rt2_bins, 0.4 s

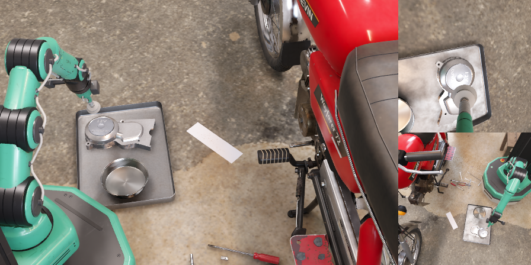R 560 289 176, 32 18 -93, 72 60 36, 40. Camera -318 -809 1577, 53 41 -75, 59 -80 -2

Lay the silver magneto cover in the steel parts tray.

0 123 125 141 134 117 128 0
